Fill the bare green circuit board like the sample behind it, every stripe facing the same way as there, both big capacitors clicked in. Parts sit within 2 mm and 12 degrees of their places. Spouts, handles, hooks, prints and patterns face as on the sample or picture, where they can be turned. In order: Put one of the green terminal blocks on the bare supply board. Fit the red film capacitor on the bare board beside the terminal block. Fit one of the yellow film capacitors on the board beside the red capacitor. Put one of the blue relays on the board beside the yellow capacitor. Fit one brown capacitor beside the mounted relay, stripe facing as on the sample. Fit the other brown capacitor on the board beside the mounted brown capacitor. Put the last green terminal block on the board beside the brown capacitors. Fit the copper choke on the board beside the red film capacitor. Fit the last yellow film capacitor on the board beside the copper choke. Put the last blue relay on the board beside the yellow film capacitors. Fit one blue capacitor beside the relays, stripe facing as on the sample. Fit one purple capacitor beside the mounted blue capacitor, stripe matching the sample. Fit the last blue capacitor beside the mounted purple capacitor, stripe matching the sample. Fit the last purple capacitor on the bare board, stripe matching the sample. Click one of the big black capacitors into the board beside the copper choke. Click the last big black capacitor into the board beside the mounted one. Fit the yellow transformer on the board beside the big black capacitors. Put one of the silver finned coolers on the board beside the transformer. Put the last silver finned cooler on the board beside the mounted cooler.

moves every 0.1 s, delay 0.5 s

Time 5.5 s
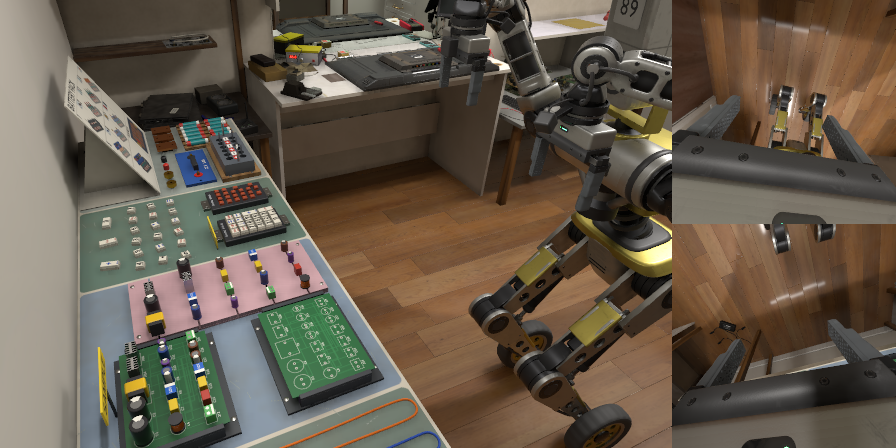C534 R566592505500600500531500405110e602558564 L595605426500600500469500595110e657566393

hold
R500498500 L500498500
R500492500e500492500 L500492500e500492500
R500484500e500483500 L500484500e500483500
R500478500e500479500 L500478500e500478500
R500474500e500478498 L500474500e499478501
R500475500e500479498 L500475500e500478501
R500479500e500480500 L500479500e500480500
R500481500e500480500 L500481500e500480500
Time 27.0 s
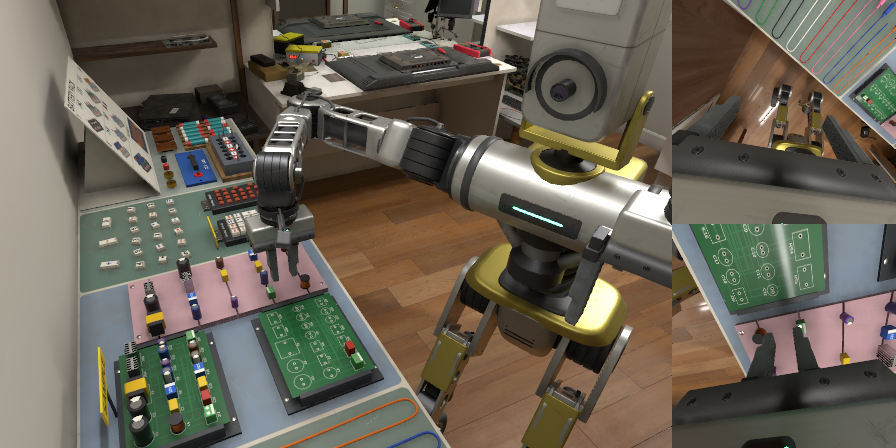C534 R474647420501600499409500459025e485598490 L567581318500600500425500566110e637541321

R497505504
R499502501
R500500500500500500500
R500500500
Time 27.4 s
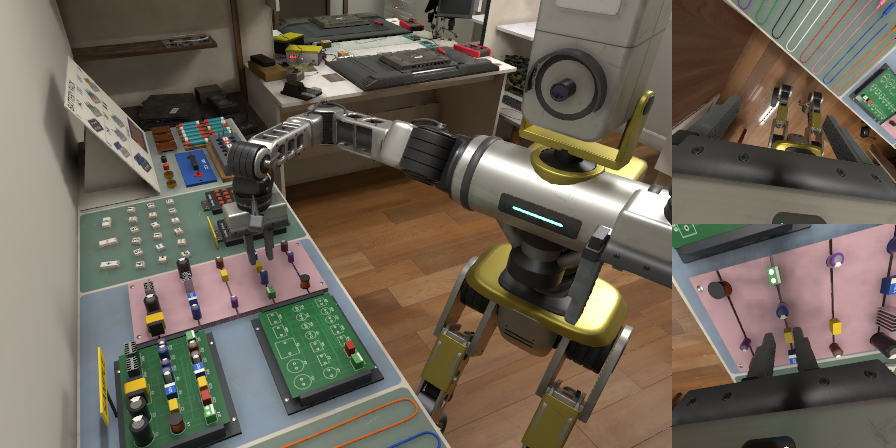C534 R462651435501600500409500459025e494606499 L567581318500600500425500566110e637541321

hold
hold
R500506500
R500512500
R500512500
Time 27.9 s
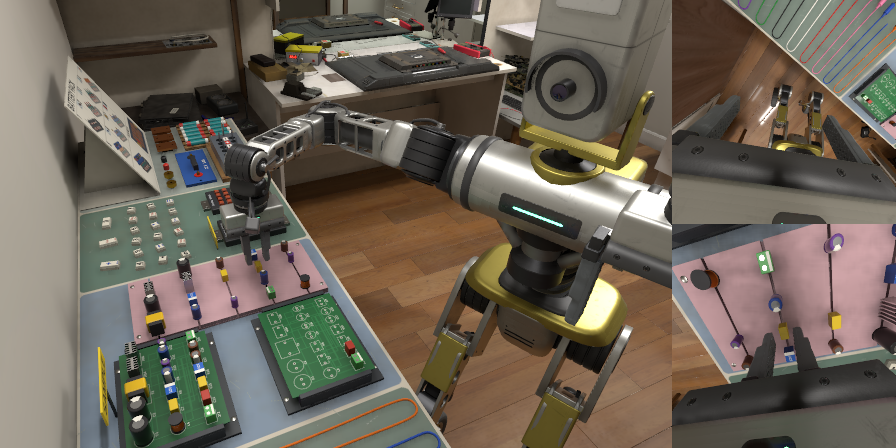C534 R461653437500600500409500459025e495606500 L567581318500600500425500566110e637541321

R500509500
hold
hold
R500500500500500500475
hold
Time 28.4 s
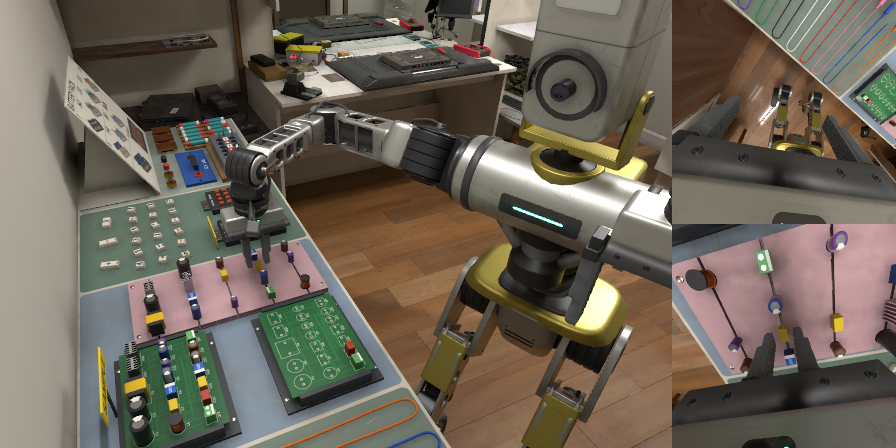C534 R461656437500600500409500459025e496606500 L567581318500600500425500566110e637541321

hold
hold
hold
hold
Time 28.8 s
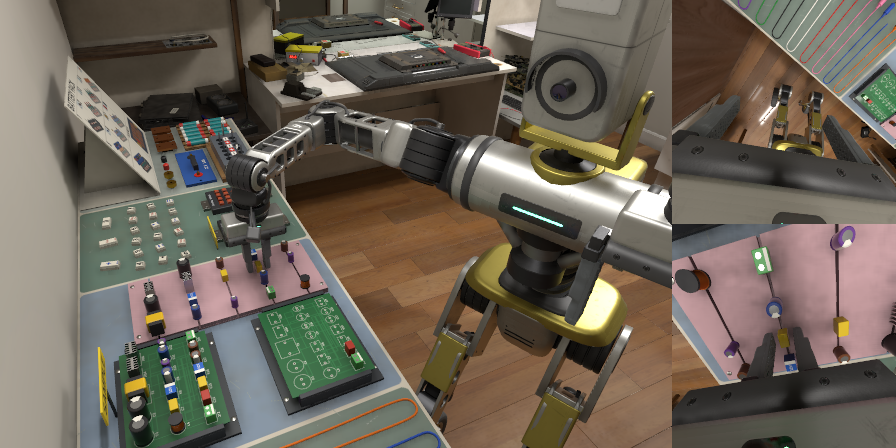C534 R461658437500600500409500459025e496606500 L567581318500600500425500566110e637541321

R500488499
R502475497e496502496
R511470487
R521473477
R527482468
R531493464
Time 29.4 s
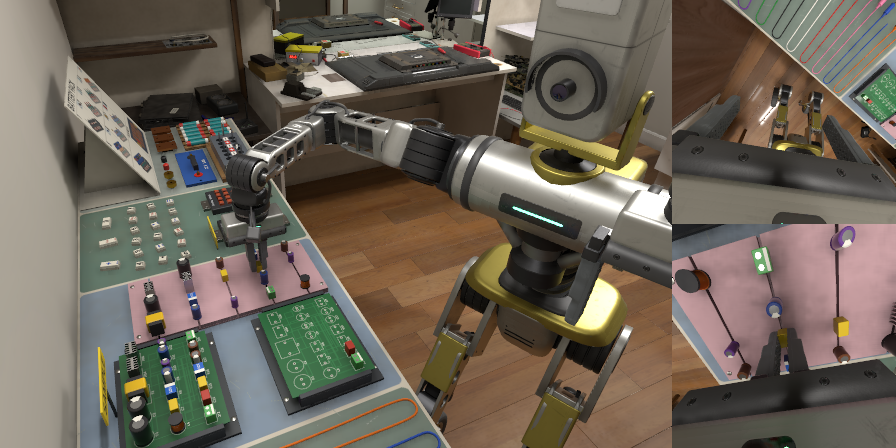C534 R461658437500600500409500459011e496606500 L567581318500600500425500566110e637541321

R533499462
R534502461
R533504461
R533505462e477475461
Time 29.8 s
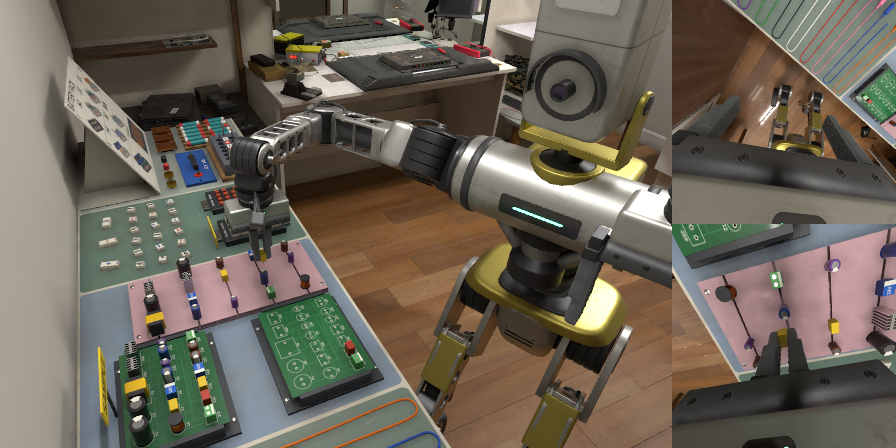C534 R465646432500600500409500459011e492605497 L567581318500600500425500566110e637541321

R533506462499499500500e479473455
R532507462e482475450
R531508463
R528509467
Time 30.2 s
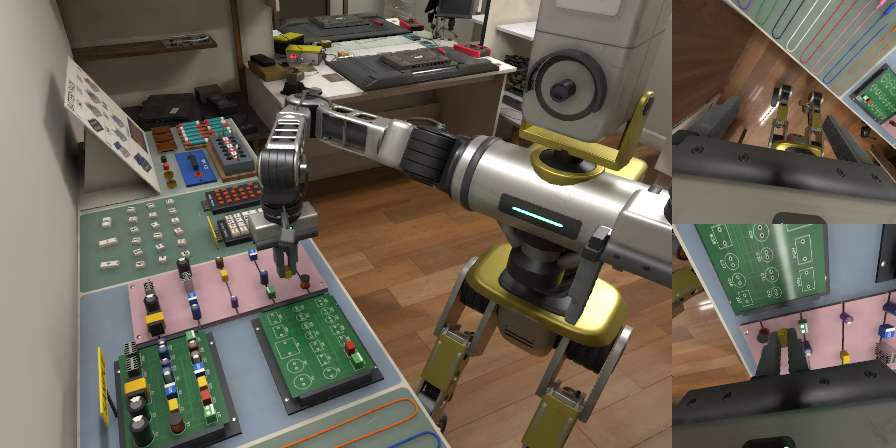C534 R479645415500600501409500459011e482596487 L567581318500600500425500566110e637541321

R520510476
R511510486
R504507494
R501503498
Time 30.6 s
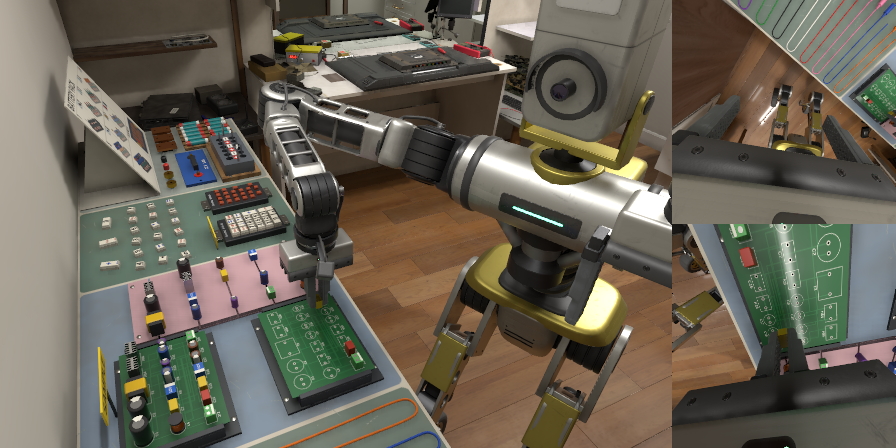C534 R494647399499600501409499459011e473584467 L567581318500600500425500566110e637541321

hold
hold
R500502500
R500504500
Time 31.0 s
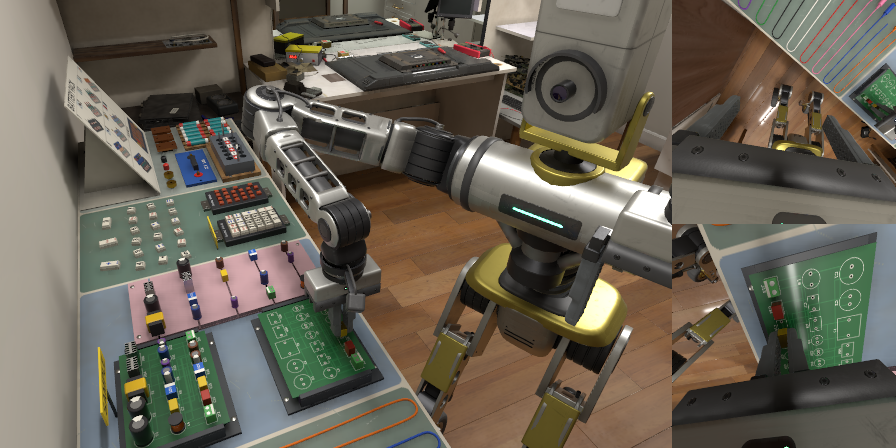C534 R503652388499600500409500459011e470581450 L567581318500600500425500566110e637542321

R500506500
R500507500
R500505500
hold
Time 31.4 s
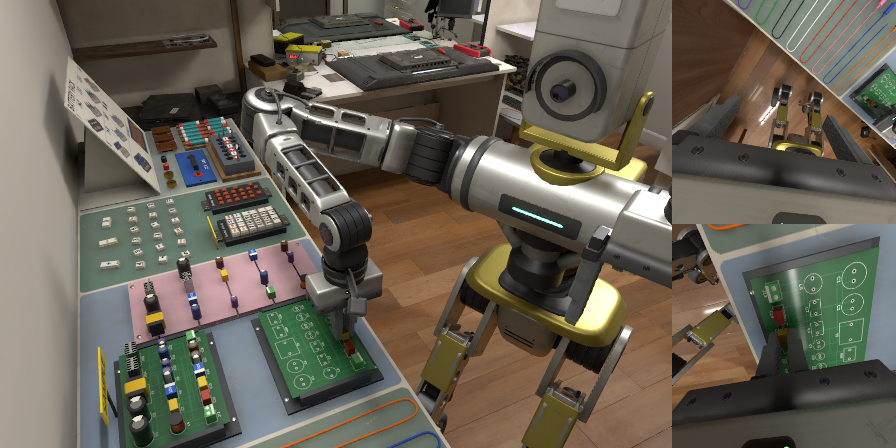C534 R503652388500600500409500459011e469581449 L567581318500600500425500566110e637542321

hold
R500501500500500500510
R500501500500500500508
hold
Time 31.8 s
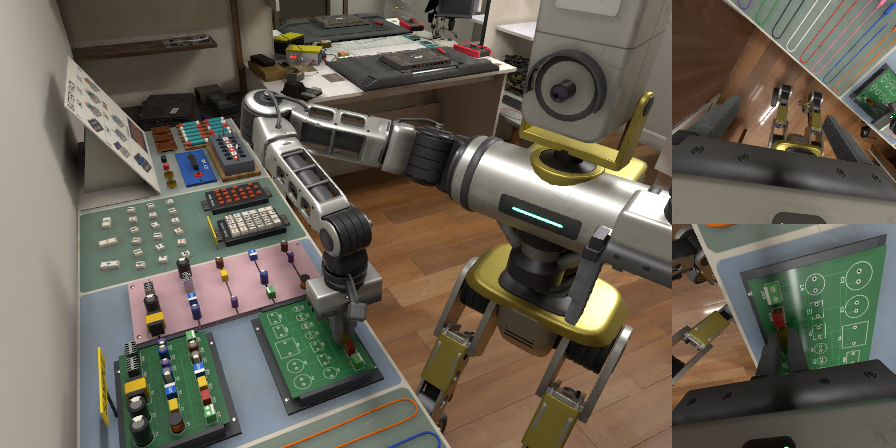C534 R503655388500600500409500459011e469582449 L567581318500600500425500566110e637542321

hold
R499494500
R497482501
R488475504
R473476510500500500503e505496529
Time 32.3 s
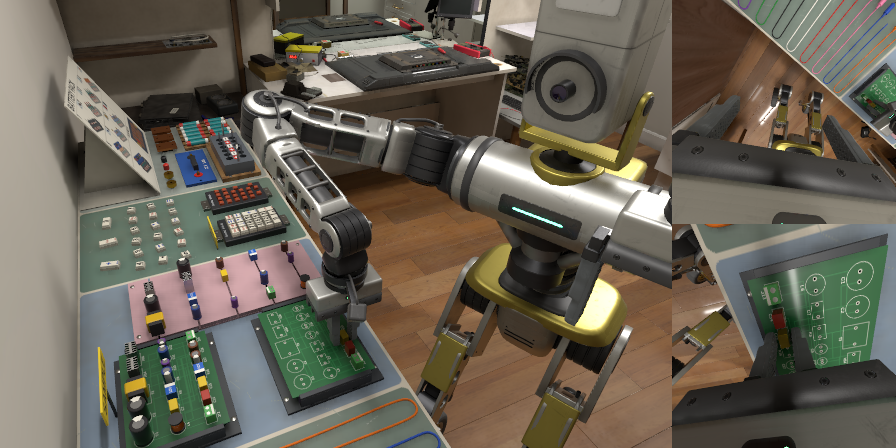C534 R503655388500600500409500459019e469582449 L567581318500600500425500566110e637542321

R461483514500500500504
R455491516
R454496517
R453498517
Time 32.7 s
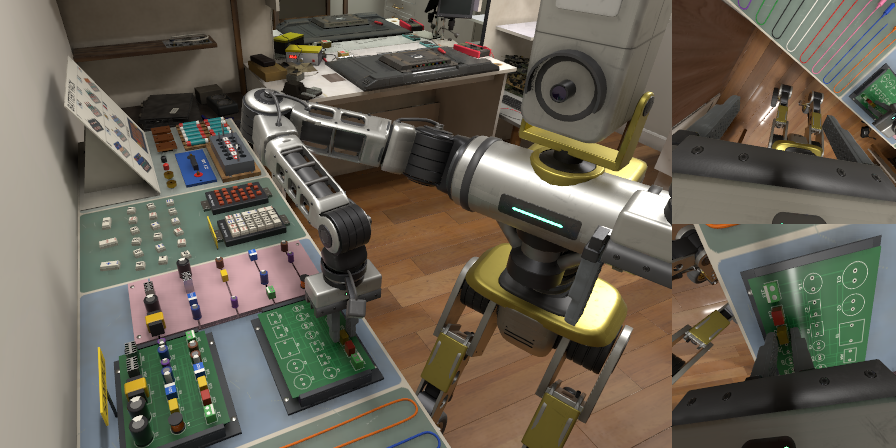C534 R503652388500600500409500458019e469581450 L567581318500600500425500566110e637542321

R453500517500501500504
R453502517
R454503517
R454503517
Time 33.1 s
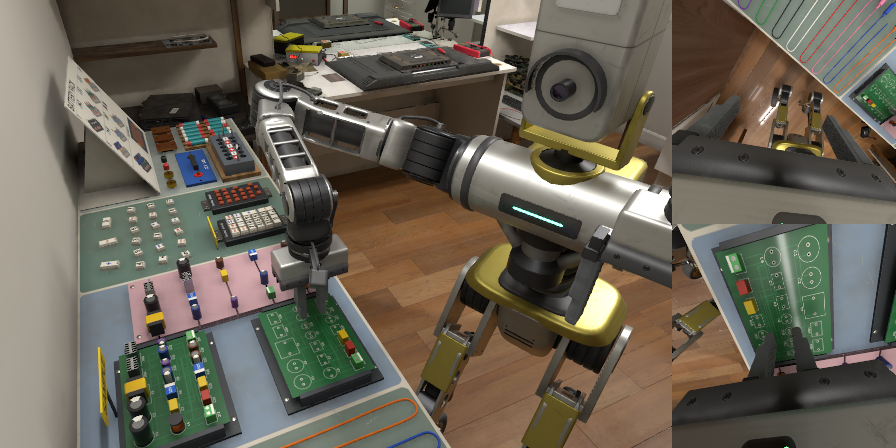C534 R488644393500600499409500459023e472583464 L567581318500600500425500566110e637541321

R453504517e502500504
R453505516
R456507515
R460512515
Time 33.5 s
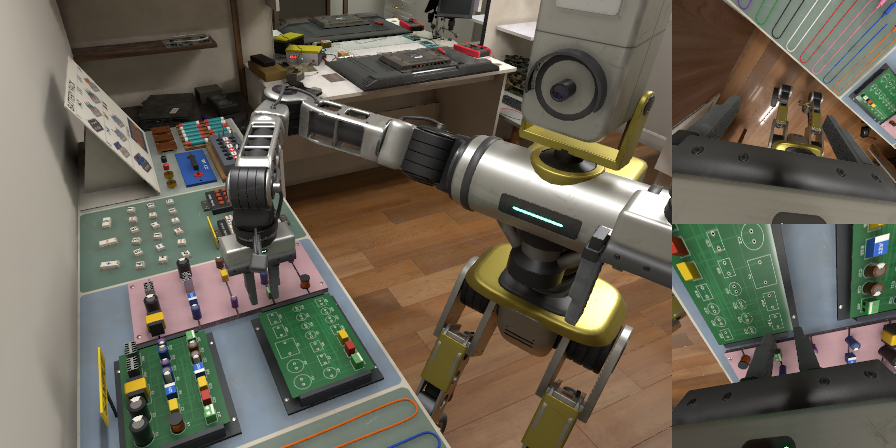C534 R467644401501600499409500459027e475588473 L567581318500600500425500566110e637541321

R469515511
R484515505
R495512501
R499507500
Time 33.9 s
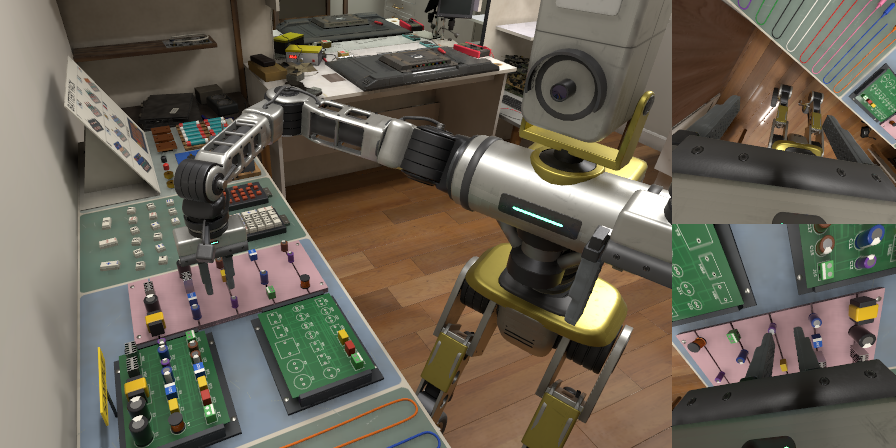C534 R446646408501600499409500459027e475589475 L567581318500600500425500566110e637541321

hold
hold
R500500500
hold
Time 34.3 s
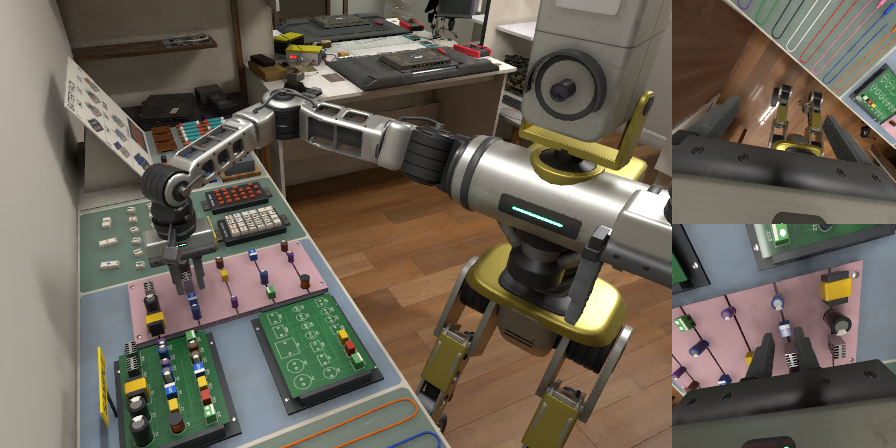C534 R433651413501600499409500459027e474590472 L567581318500600500425500566110e637541321

hold
R500506500
R500511500
R500511500
R500509500
hold
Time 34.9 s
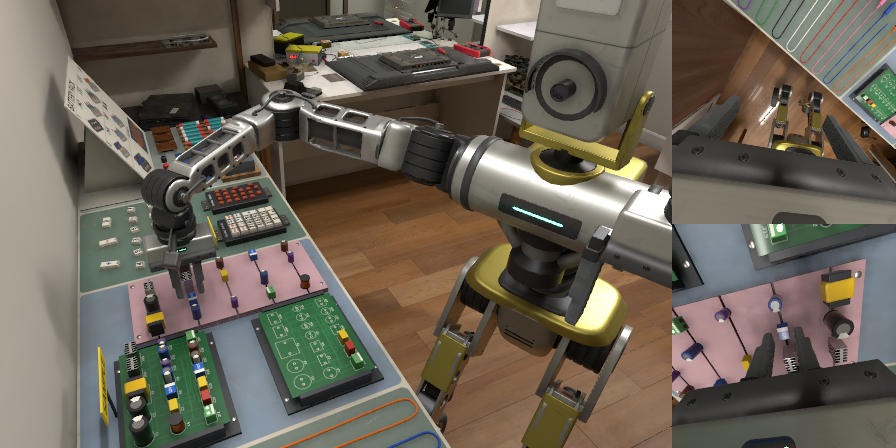C534 R433653413500600500409500459027e474590472 L567581318500600500425500566110e637541321

hold
hold
R500500500500500500473
hold
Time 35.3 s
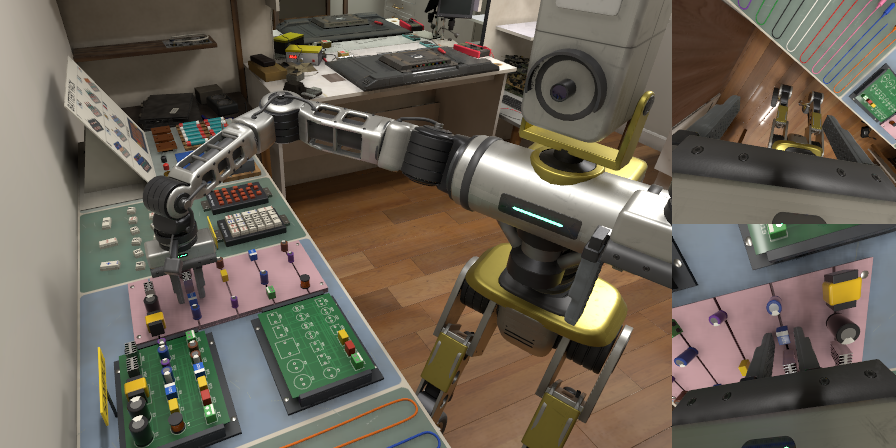C534 R433657413500600500409500459027e474591472 L567581318500600500425500566110e637541321

hold
hold
hold
hold
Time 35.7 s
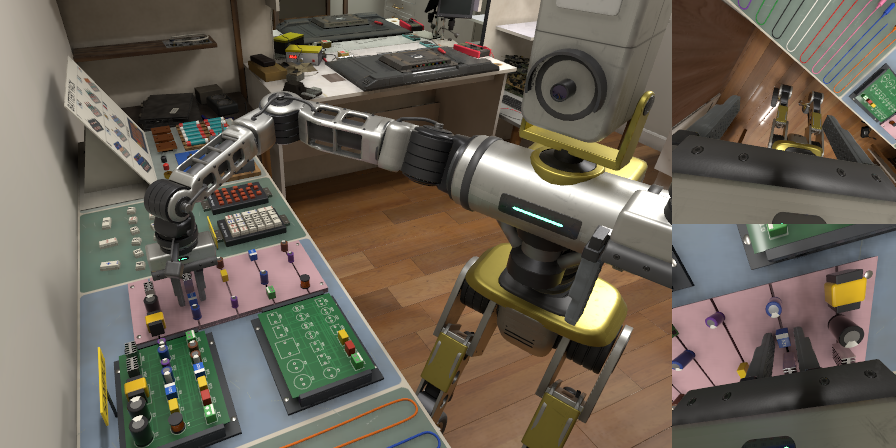C534 R433658413500600500409500459027e474591472 L567581318500600500425500566110e637541321

R504489499
R510478497
R525478493
R539484489
R546490487
R548495486e502497503
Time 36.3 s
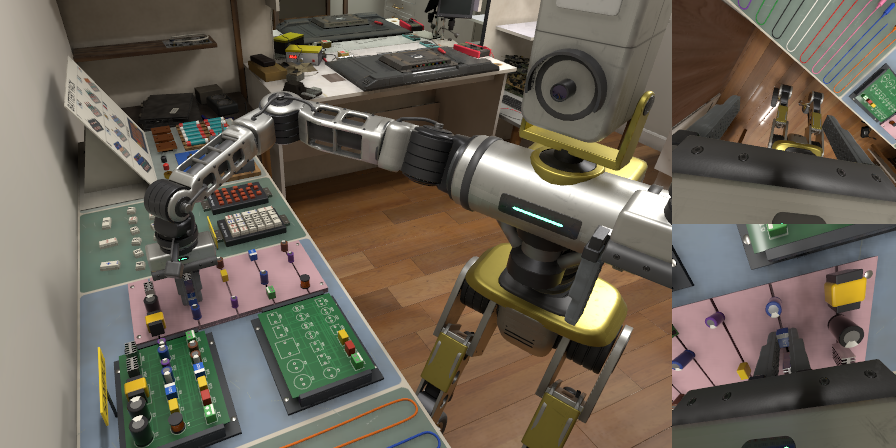C534 R433658413500600500409500459014e474591472 L567581318500600500425500566110e637541321

R549499486e501495501
R550499486
R549500486
R549501486
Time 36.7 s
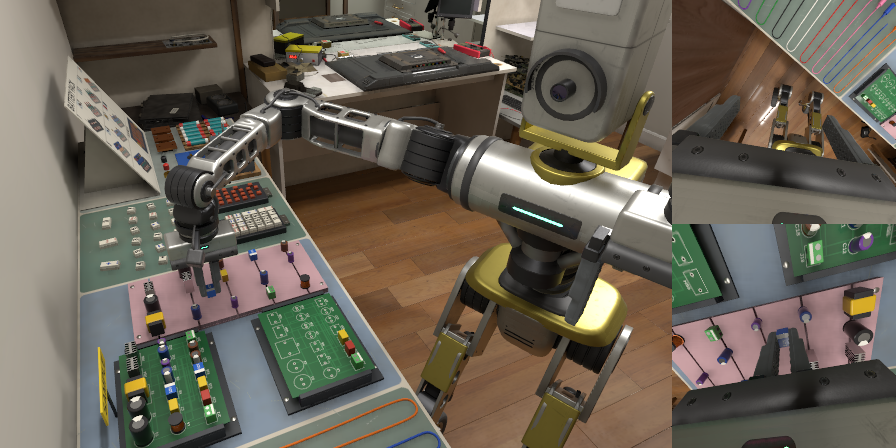C534 R446649410499600500409499459014e475591475 L567581318500600500425500566110e637541321

R549502486
R548502486
R546503487
R542505488e493488472
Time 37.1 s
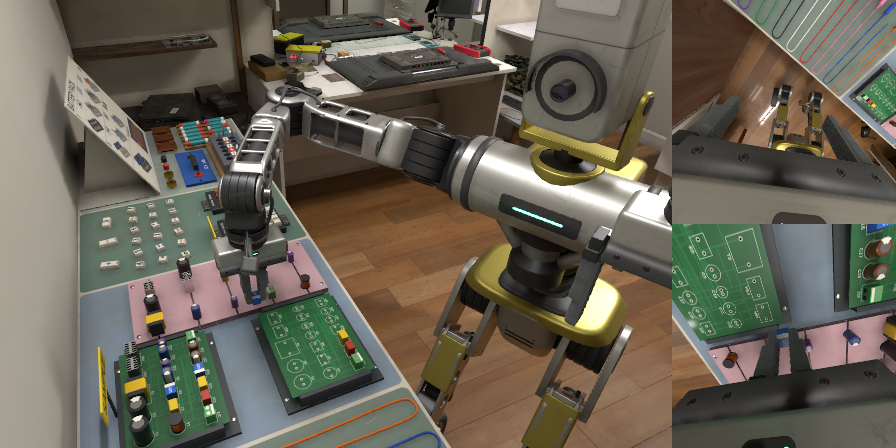C534 R467648403499600500409499459014e476589476 L567581318500600500425500566110e637542321

R530507491
R517509495
R507507498
R502503500
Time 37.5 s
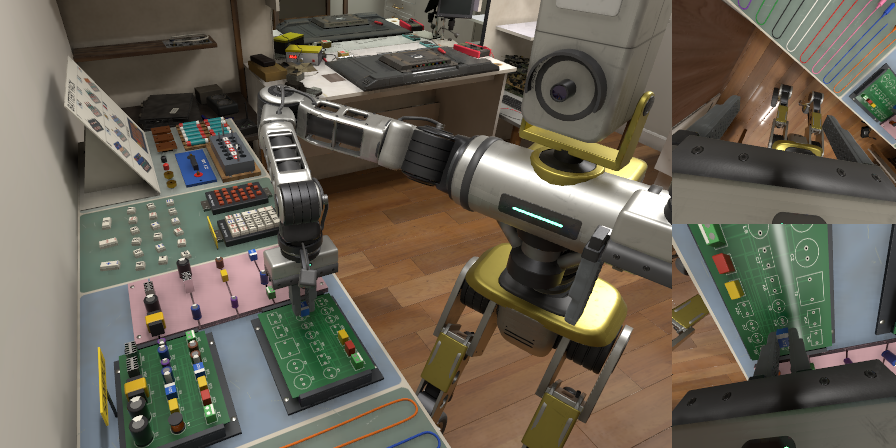C534 R489649397499600500409499459014e473587469 L567581318500600500425500566110e637541321

hold
R500500500
hold
hold
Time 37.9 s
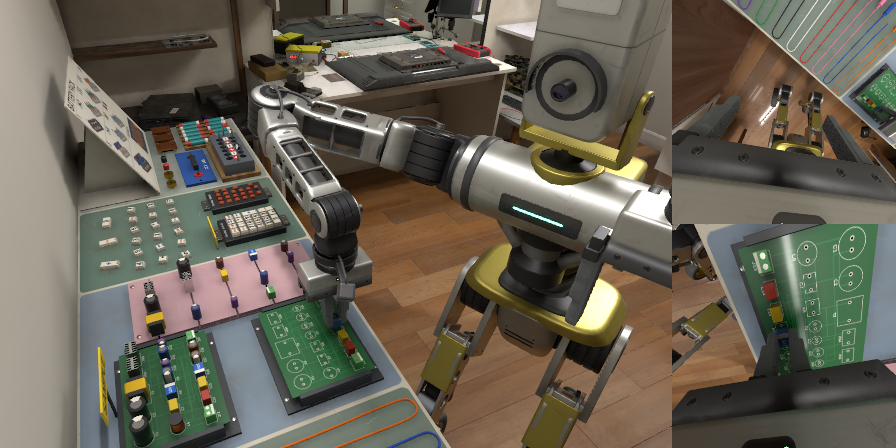C534 R500652394500600500409500459014e471583459 L567581318500600500425500566110e637541321

R500501500
R500503499
R500506499
R500507500
R500505501
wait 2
